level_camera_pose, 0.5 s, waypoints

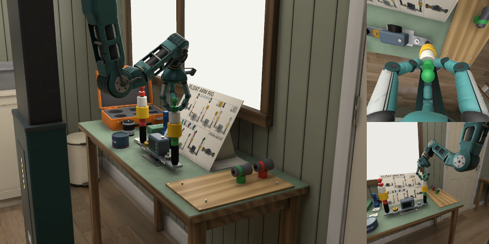R -33 385 1589, 0 100 -1, 18 -1 -98, 26, tips 0 -22 151, 19 11 151, -17 10 152. Base. Camera 635, 0 27 96, 100 0 0
R492596647500600499518499402026t500500500i500500500m500500500 B500500500

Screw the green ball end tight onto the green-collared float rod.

R492596648500600499546499411006t500527485i466480475m535480473
